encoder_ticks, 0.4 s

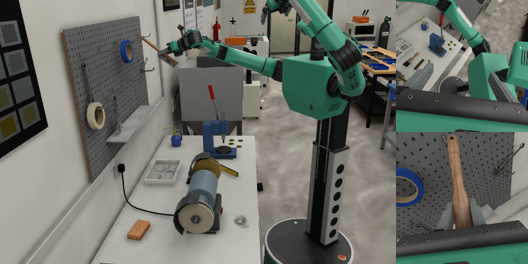R joints 112 35 -89 76 34 -100 -93, 780 -388 766, 59 -72 -36, -80 -56 -20, 30. L joints 124 29 -60 82 -29 93 -9, 387 40 932, -31 -68 -66, -95 21 23, 110. Torso joints 857. Camera 1436 1291 1029, -42 -83 -37, -88 47 -5
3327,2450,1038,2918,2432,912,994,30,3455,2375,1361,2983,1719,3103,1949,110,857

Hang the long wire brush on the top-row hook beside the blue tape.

3282,2477,976,2965,2267,971,1108,20,3455,2375,1361,2984,1719,3102,1950,110,857
